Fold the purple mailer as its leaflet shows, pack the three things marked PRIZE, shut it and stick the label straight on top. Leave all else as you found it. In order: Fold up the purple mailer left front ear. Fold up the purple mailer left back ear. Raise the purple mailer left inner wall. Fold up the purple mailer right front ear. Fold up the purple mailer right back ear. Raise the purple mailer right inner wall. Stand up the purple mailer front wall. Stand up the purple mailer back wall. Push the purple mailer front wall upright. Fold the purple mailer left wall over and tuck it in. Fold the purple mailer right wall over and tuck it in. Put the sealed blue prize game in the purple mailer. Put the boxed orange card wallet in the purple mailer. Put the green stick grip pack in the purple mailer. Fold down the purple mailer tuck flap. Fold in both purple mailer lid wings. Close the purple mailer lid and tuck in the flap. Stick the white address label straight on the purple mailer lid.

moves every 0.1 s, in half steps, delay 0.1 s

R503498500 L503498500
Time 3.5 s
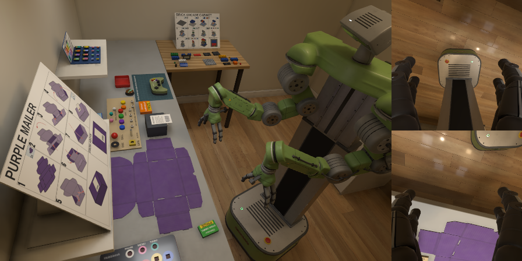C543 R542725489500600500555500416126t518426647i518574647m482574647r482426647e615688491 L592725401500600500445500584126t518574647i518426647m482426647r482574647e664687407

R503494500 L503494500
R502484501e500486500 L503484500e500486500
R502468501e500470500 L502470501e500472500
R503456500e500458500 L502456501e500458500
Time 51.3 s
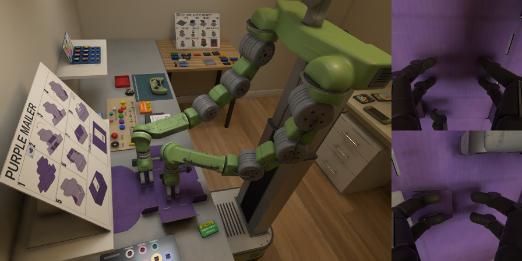C543 R468744417507597476528475407039t519472631i518528631m482528631r482472631e529671468 L496745409499600499529500404069t519544647i518459646m482456646r482547647e573683401

R486426548513500503500 Lt500499499i500498502m500506502r500490501
R492446569513500503500 Lt500499500i500496502r500489501
R509476583
R521498593
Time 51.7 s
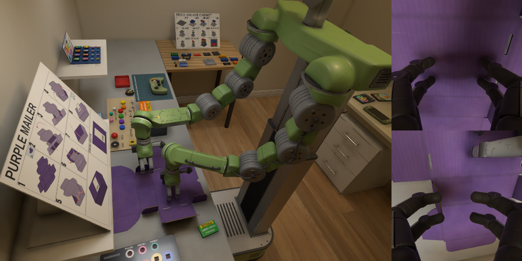C543 R467729427504599484529483406039t519472631i518528631m482528631r482472631e532670472 L496745408497600500529501404072t518545646i518457647m482454648r482545647e574684400

R521508596 Lt500499500i500498499m500501498r500500499
R517516598 Li500497499m500499498
R513524597 Li500496499m500498498
R510530594 Lt500498501m500502498r500500501
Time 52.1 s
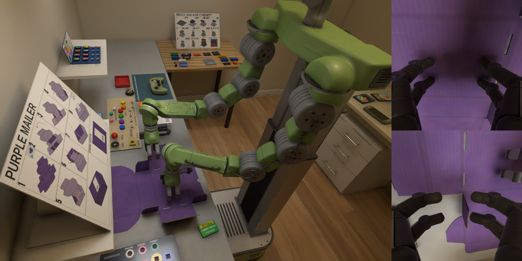C543 R472730448504599484529484406039t519472631i518528631m482528631r482472631e541676482 L496745408498600500529501404073t518545646i518456646m482454646r482545646e574684400

R510532594 Lt500497502i500496502m500504500r500499503
R510534584501498498500 Lt500496502i500499502m500506501r500496503
R511538564501492498500 Lt500499500i500500502m500502502r500499501
R511544546503486497500 Lt500498499i500502503m500503503r500499501
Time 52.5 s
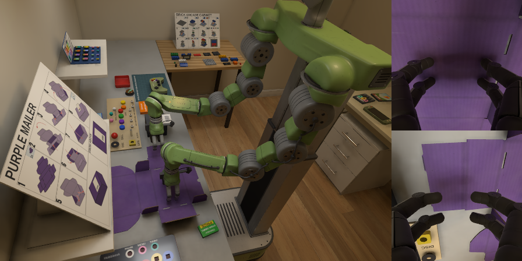C543 R475736468504599484530484406039t519472631i518528631m482528631r482472631e547679490 L496745408499600499529499404073t518545647i518456645m482456645r482545646e573683401

R511550530504482498500 Lt500497499i500503503m500504503
R507542516503484500500 Lt500495499i500504503m500505503r500497502
R503524505500492500500 Li500503503m500502503r500496502
Lt500499500i500500502m500500501r500494502
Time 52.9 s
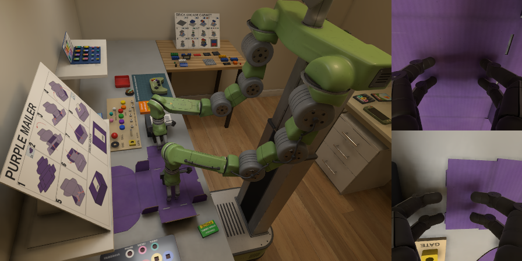C543 R478745476507599486540484410039t519472631i518528631m482528631r482472631e549680491 L496745408498600501529501404069t518543646i518458646m482457647r482546646e574684400

hold
hold
R497508495501498498500 Lt500503501i500497499m500498498r500498500
R497514495 Li500495499m500497497
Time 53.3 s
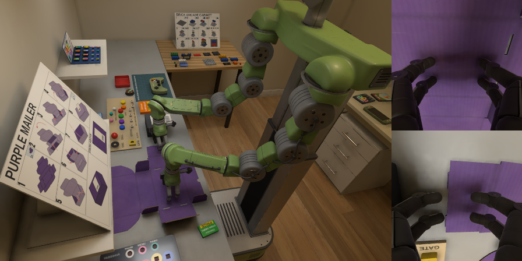C543 R478746476507599486541484410039t519472631i518528631m482528631r482472631e550681492 L496745408498600501529501404068t518542646i518458647m482457648r482545647e574684400

R498516493 Li500494499m500496497r500497500
R498516493 Lt500504501i500493500m500496498r500497501
R499510492 Lt500505501i500495502m500497500r500496502
R502506488 Lt500507501i500498502m500500501
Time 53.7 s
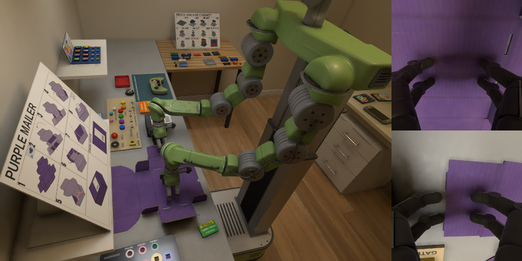C543 R478749476507599486542484411039t519472631i518528631m482528631r482472630e549681491 L496745408499600499529499404070t518542646i518456644m482454645r482545646e573683401

R503506487
R502506486
R502506488t499499500 Lt500501500i500499503m500505503r500497501
R501506490500498500500r500504501 Li500501502m500506503r500496500
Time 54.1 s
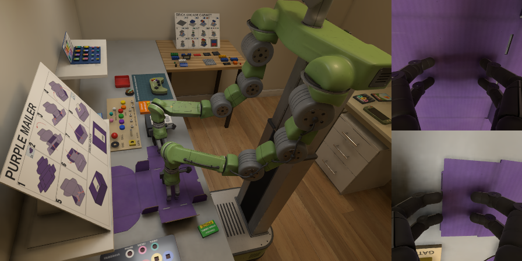C543 R478749474507599486542485410039t519472631i518528631m482528631r482469630e550681491 L496745408499600499529499404070t518544647i518458645m482454645r482546646e573683401

R501500493497498510500 Lt500500499i500502503m500506503r500494501
R501492493490500521500r500506500 Li500501502m500507503r500492501
R498488490491512516500t501501500r500507499 Li500499502r500490501
R495484488495524506500r500509498 Li500497502m500508501r500489501
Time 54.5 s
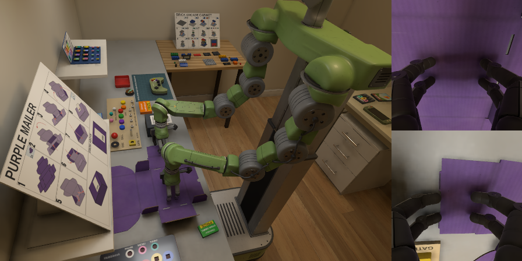C543 R478748473498599484543486411041t518471631i518528631m482528631r482467632e555683492 L496745408498600501529501404070t518544646i518459646m482454647r482547646e574684400

R492480488496526499500t501503499
R493476489498522496500r500509497
R497468487500514497500t500505499
R501464483t500507498r500500499
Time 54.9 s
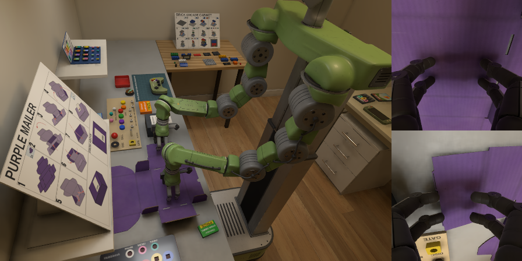C543 R477743473493598482527485405043t519468632i518528631m482528631r482474631e557683492 L496745408497600501529502404070t518544646i518458647m482454648r482546646e574684400

R504460477r500496501
R505460475t499508498
R505462473t499508498 Lt500500501i500496500m500503498r500497501
R506464468 Li500494500m500501498r500496501
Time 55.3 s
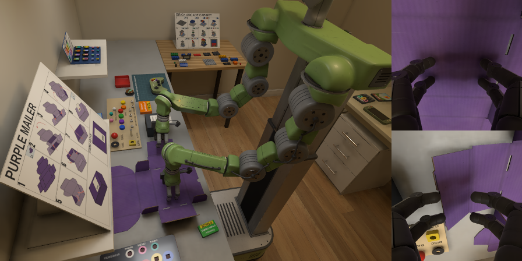C543 R478734470493598483525485404041t519471631i518528631m482528631r482473630e558681491 L496745408497600501529502404070t518544646i518458647m482454648r482546646e574684400

R506466465r500499500 Li500492500r500495502
R507468464e500486494 Lt500501501i500491500m500501498e504508501
R507472461 Lt500502501i500493501m500502499r500495503
R508476460498500499500t500501500 Lt500504501i500496502m500503501r500495503
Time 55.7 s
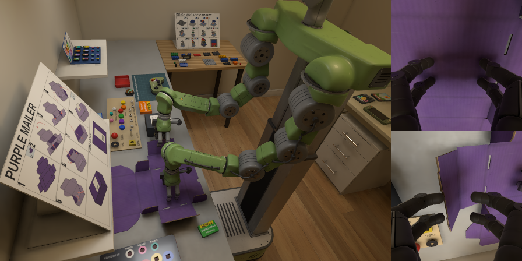C543 R480726463493598482525485404036t518475630i518528631m482528631r482472631e558679490 L496745408499600499529500404071t518543646i518456645m482455645r482544646e573684400

R509482458
R509490455t500499500 Lt500502500i500500502m500499502r500501500
R511498452 Lt500500499i500501503m500497502
R510506454501498496500t501499500 Lt500499498i500502503r500500499
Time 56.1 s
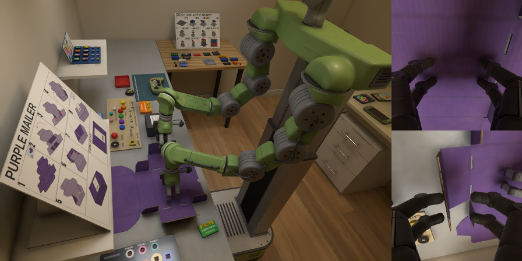C543 R483722455493598482525484404037t518475630i518528631m482528631r482472631e557678488 L496745408498600499529499404073t518545647i518457645m482458646r482545647e573684401

R509518458503494490500 Lt500497499i500503503m500495502r500499500
R507528470504492485500t501500501 Lt500496499i500502503m500494501r500498501
R498534499503492487500t500500501 Lt500496500i500501502m500492501r500497502
R488536529501494493500
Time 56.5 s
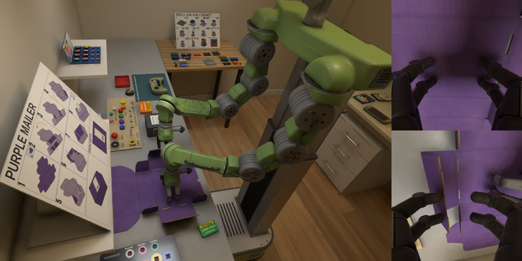C543 R486725446500599484527485405039t519473630i518528631m482528631r482472631e554678485 L496745408498600501529502404071t518544646i518457646m482458647r482545645e574684400

R485542540501498496500 Lt500502501i500498500m500497499r500499502
R486548535t500499500 Lt500505502i500497500m500496499r500498503
R486554530501500498500 Lt500507503i500496500m500494499r500496503
R489548522 Lt500509502i500495501m500494499r500495503
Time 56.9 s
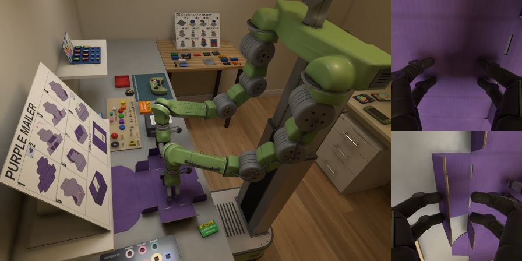C543 R484733453505599485529484406039t519472631i518528631m482528631r482472631e553679486 L496745408498600500529501404069t518542646i518457646m482457646r482545646e573684400

R496514499 Lt500510502i500495502m500495500r500494503
R504480477t499501500 Lt500511500i500496502m500499501r500493502
R508464465 Lt500500498i500497501m500504501r500498499
R509466461r500501500 Lt500494497i500496502m500507501r500498498
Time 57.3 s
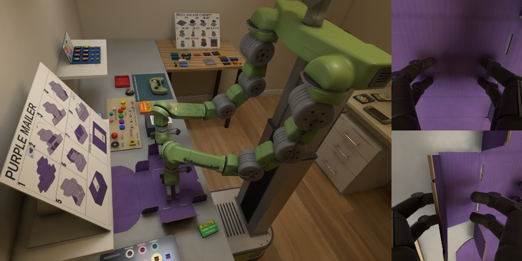C543 R483737455505599485529484406040t519471631i518528631m482528631r482471631e553680487 L496745408499600498529498404075t518549648i518458646m482451646r482546648e573684401

R509470458 Lt500494499i500497502m500512501
R510474457t500502499 Lt500496500i500498502m500513501r500496499
R510480454 Lt500495501i500499502m500514500r500495501
R508484460 Lt500493501i500499502m500515500r500494502
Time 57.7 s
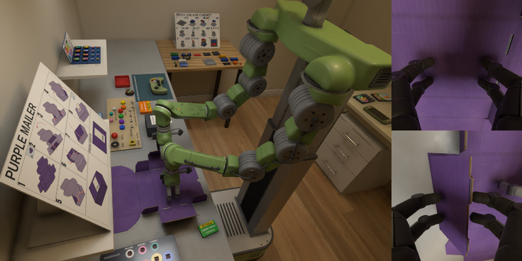C543 R486729446505599486529485406041t518471631i518528631m482528631r482471631e553678484 L496745408498600501529501404072t519546646i518458646m482452646r482546645e573684400

R497474497
R485460537t501501500 Lt500498501i500497501m500500501r500499502
R480444549 Lt500498501i500496502m500495501
R482440543 Lt499498501i500497502m500491501r500499503
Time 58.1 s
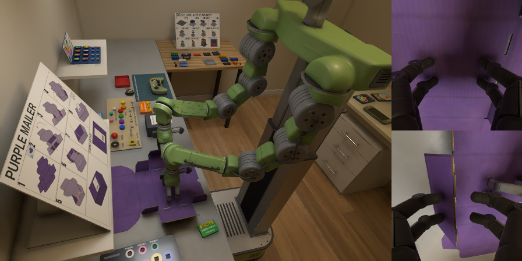C543 R486723446505599486529485406039t518472630i518528631m482528631r482472631e552676484 L496745408499600500529501404072t519544647i518456646m482460646r482543646e573684400

R488460524 Li500498502m500489500
R494488508 Lt499498500m500487500r500500502
Rt500499500 Li500498502m500487499r500502502
Lt500501499i500499501m500505500r500502500
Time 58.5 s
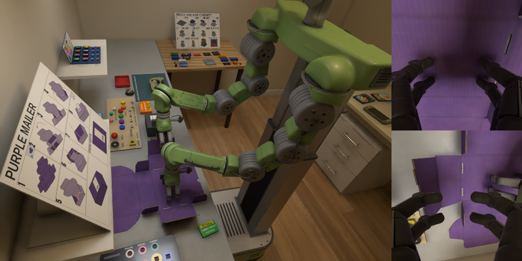C543 R485714452505599485529484406039t519473630i518528631m482528631r482472631e551672485 L496745408498600499529500404072t518544647i518456646m482451647r482543647e573684400

Lt501501499r500503499
Lt502502498i500497501m500508500
Rt500515501i500494503m500494503r500506503 Lt502501499m500509500r500502500
Rt500515502 Lt502500500i500497502m500513500r500501502
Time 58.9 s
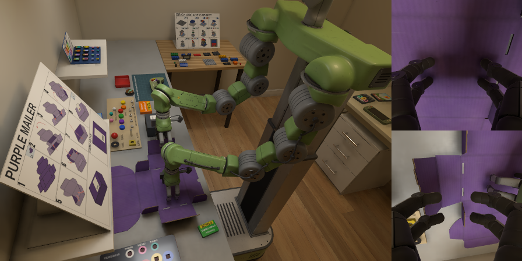C543 R484714452505599485529485406040t519472630i518528631m482528631r482472631e550672485 L496745408499600500529501404071t518545646i518458645m482451646r482545645e573684400

Rt500514501i500494503m500494503r500506503 Lt501499502i500498502m500513501r500497503
Rt500506501i500494503m500494503r500506503
Ri500494502m500494502r500506502
Rt499500502i500494502m500494502r500506502 Lt497499500i500496501m500497500r500499501
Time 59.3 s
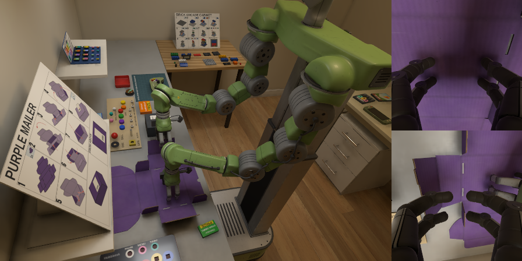C543 R484714452505599486529485406017t519488632i518521635m482522635r482478635e550672485 L496745408498600500529500404071t520545646i518458646m482457646r482545646e573684400

Rt499499503i500494502m500494502r500506502 Lt496498500i500495501m500496500r500498501
Rt500499503i500495502m500495502r500505502 Lt496497500m500494501
Rt500499503i500498503m500497503r500502503 Lt497498500i500496502r500498502
Rt500499502i500501503m500500503r500500503 Lt499499500i500498502
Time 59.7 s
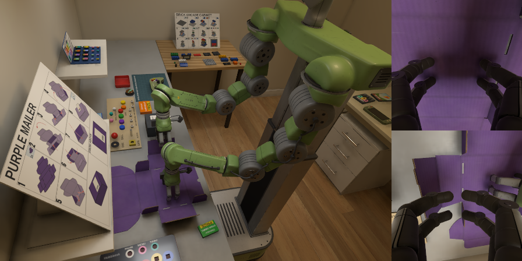C543 R484714452505599486529485406010t518488636i518514637m482515638r482485638e550672485 L496745408498600500529500404071t517544646i518456646m482456646r482544646e573684400

Rt500499502i500502503m500502503r500498503 Lt502500500i500499502
Ri500503503m500504503r500497503
Rt500499502i500503503m500504503r500496503 Lt503502500i500499501m500501500r500502500
Rt500496504i500504503m500504503r500496503 Lt503503501r500503501
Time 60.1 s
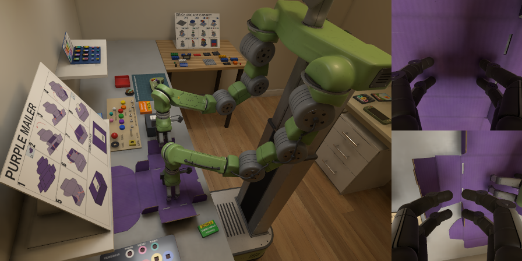C543 R484714452505599486529485406013t518487638i518516641m482516641r482484642e550672485 L496745408498600500529500404071t517543646i518456646m482455647r482543646e574684400

Rt500491507i500504503m500504503r500496503 Lt503503501i500498502r500503501
R496502499t500492506i500504503m500504503r500496503 Li500498502r500503502
Li500498502
Lt500500501i500498502m500498501r500502502
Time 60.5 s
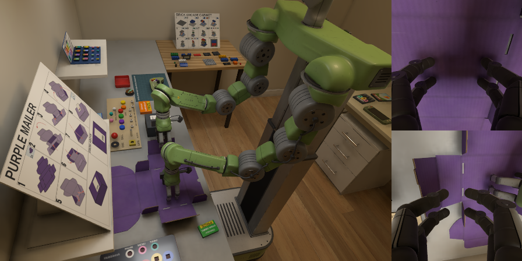C543 R484714452505599486529485406026t518479645i518521645m482521645r482479645e550672485 L496745408499600500529500404072t520546647i518458646m482457646r482545646e573684400

Ri500501501
hold
R504504498
R539514497506500502500
R578526495515498504500
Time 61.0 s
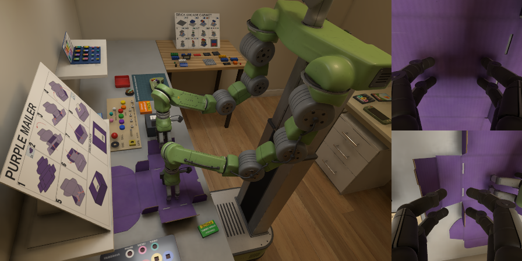C543 R485714452505599486529485406030t518477646i518523647m482523646r482477646e551673485 L496745408499600500529500404072t520546647i518458646m482457647r482545647e573684401

R597530493517498504500e584512524 Lt497497499i500496501m500498500r500499500e507508498
R596534492515500504500 Lt496496498i500494501m500497500
R575550495512500502500 Lt496495497i500493501m500497500r500500499
R549564497508500499500 Li500495501m500497500
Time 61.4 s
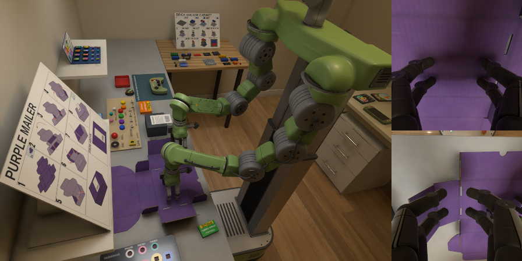C543 R504720451501600496530496405030t518478646i518523647m482523646r482477646e568676490 L496745408498600500529500404072t518544646i518456646m482456646r482544646e573684400

R523568498 Lt500499500i500497502m500498501r500502502
R503560500500500500500 Lt503502501i500499502m500499501r500500502
R496536499
R496512499
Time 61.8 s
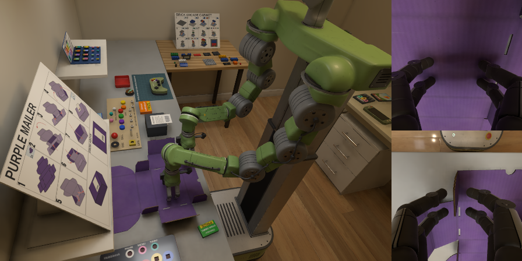C543 R512733451500600500530500405030t518478646i518523647m482523646r482477646e574681493 L496745408498600501529501404070t517542645i518456646m482455646r482544645e574684400

hold
hold
Rt500509500i500491499
Rt500515499i500485495
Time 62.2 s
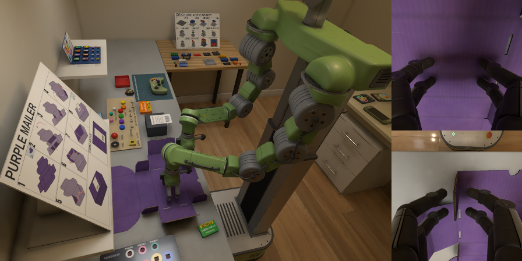C543 R512735451500600500530500405029t518478646i518523647m482523646r482477646e574681493 L496745408498600501529501404070t519543645i518457646m482456646r482544645e574684400

Rt500516498i500485495
Rt500512497i500487495
Rt500506498i500489496
R497502497t500508497i500489496
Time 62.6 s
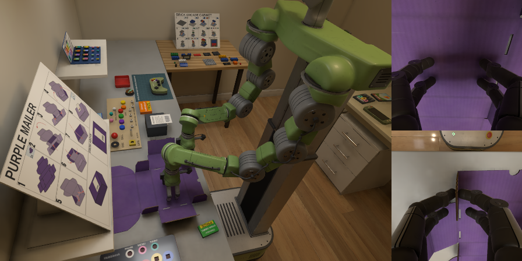C543 R512735451500600500530500405000t518493645i518509643m482523646r482477646e574681493 L496745408498600501529501404070t519543645i518457646m482456646r482544645e574684400

Rt500512496
Rt500515495i500490496
Rt501516494
Rt501516492
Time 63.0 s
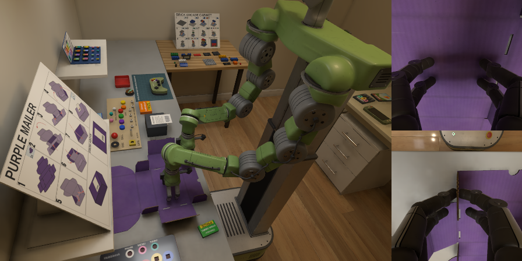C543 R512735451500600500530500405000t518496646i518509644m482523646r482477646e574681493 L496745408498600501529501404070t519543645i518457646m482456646r482544645e574684400

hold
hold
hold
R494502498
R481494495
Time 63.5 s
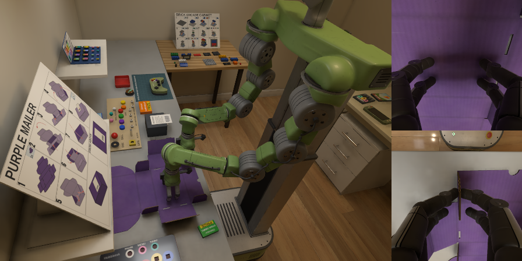C543 R512735451500600500530500405000t519498645i518511644m482523646r482477646e574681493 L496745408498600501529501404070t519543645i518457646m482456646r482544645e574684400

R469484490
R459482486
R453484484
R450490484
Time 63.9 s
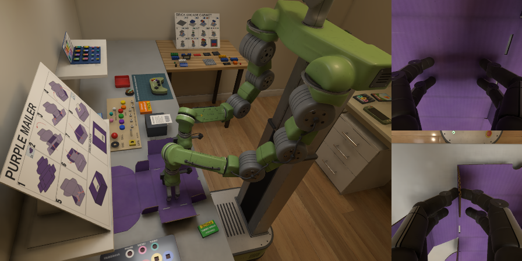C543 R507732449501600500530500405000t520498645i518511644m482523646r482477646e570680491 L496745408498600501529501404070t519543645i518457646m482456646r482544645e573684400

R450496484
R452504483
R452510483
R453516484
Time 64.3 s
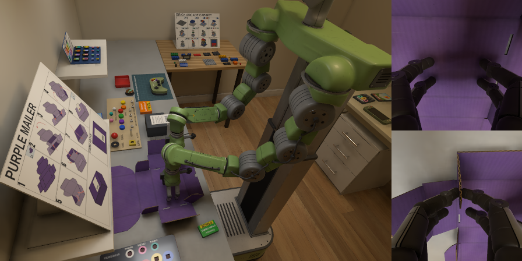C543 R498731447501600500530500405000t520499644i518513645m482523646r482477646e562679486 L496745408498600501529501404070t519543645i518457646m482456646r482544645e574684400

R456522487
R461528488
R466530490
R480520493
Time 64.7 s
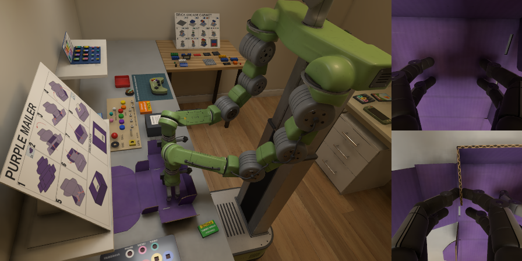C543 R490735444501600500530500405000t520500644i518513645m482523646r482477646e555679482 L496745408498600501529501404070t519543645i518457646m482456646r482544645e574684400

R491508495
hold
hold
Rt500489501i500505499
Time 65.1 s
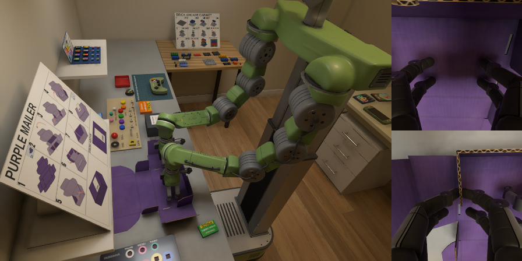C543 R488737443501600500530500405000t520500644i518513645m482523646r482477646e553679481 L496745408498600501529501404070t519543645i518457646m482456646r482544645e574684400

Rt500489499i500507498
Rt500491497
Rt499485501i500510501
Rt499488503i500506502
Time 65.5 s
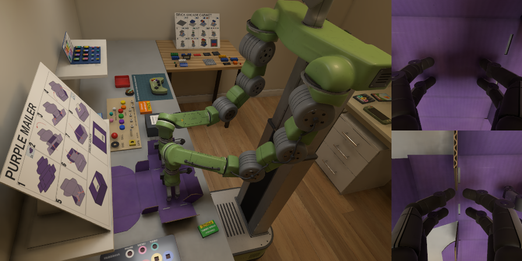C543 R487737443500600500530500405012t520490643i518518643m482523646r482477646e553680481 L496745408498600501529501404070t519543645i518457646m482456646r482544645e574684400

Ri500503502
Rt500497502i500500502
Rt500499501
Ri500499501
hold
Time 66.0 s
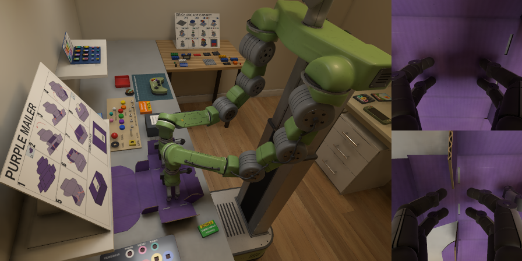C543 R488737443500600500530500405030t519478646i518523647m482523646r482477646e553680481 L496745408498600501529501404070t519543645i518457646m482456646r482544645e574684400

hold
R471500491
R446500483
R436498480
R437498478
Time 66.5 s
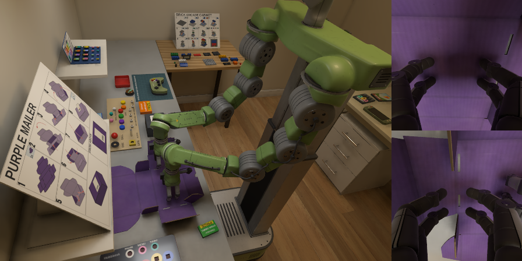C543 R480737441500600500530500405029t519478646i518523647m482523646r482477646e548678479 L496745408498600501529501404070t519543645i518457646m482456646r482544645e574684400

R437496478
R439496480
R439496480
R443498481
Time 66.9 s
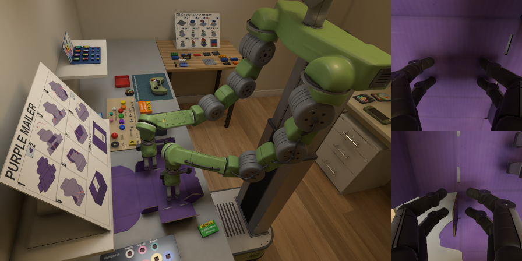C543 R467736437501600500530500405029t519478646i518523647m482523646r482477646e536673473 L496745408498600501529501404070t519543645i518457646m482456646r482544645e574684400

R463498488
hold
hold
hold
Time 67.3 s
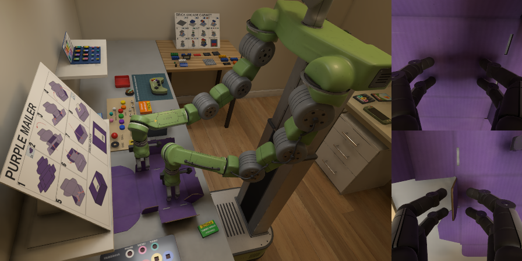C543 R461735435500600500530500405029t519478646i518523647m482523646r482477646e528668470 L496745408498600501529501404070t519543645i518457646m482456646r482544645e574684400

hold
Rm500492500r500508500
Rm500486496r500512498
Rm500486496r500512498
Rm500487495r500512497
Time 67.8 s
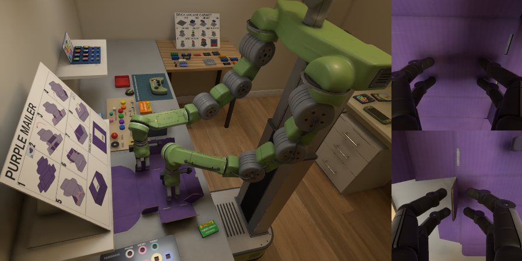C543 R461735435500600500530500405029t519478646i518523647m482516646r482483646e529669470 L496745408498600501529501404070t519543645i518457646m482456646r482544645e574684400

Rm500489496r500511497
Rm500490497r500510497
Rm500489496r500512495
Rm500489495r500514493
hold
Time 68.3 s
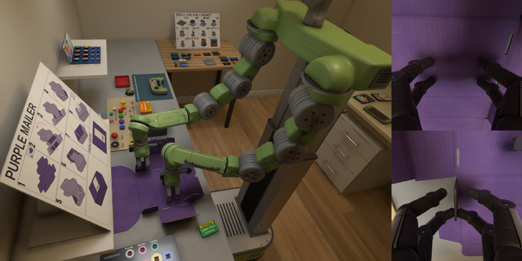C543 R461735435500600500530500405029t519478646i518523647m482506643r482492645e529669470 L496745408498600501529501404070t519543645i518457646m482456646r482544645e574684400

hold
Rr500514493
R500500500
R510492503
R523482507
R534478510501500498500
R537482512
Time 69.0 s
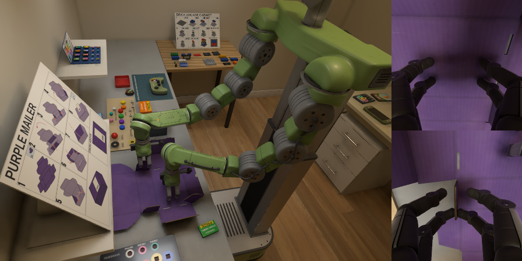C543 R464733436500600500530500405029t519478646i518523647m482506643r482492645e532670471 L496745408498600501529501404070t519543645i518457646m482456646r482544645e574684400

R538488511
R539494512
R541500514
R542506512
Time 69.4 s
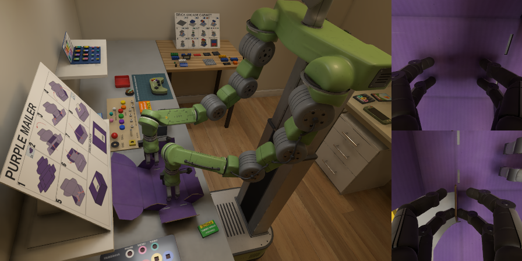C543 R472730438500600500530500405029t519478646i518523647m482506643r482492645e539673474 L496745408498600501529501404070t519543645i518457646m482456646r482544645e574684400

R539512512
R539518512
R538524511
R534528510
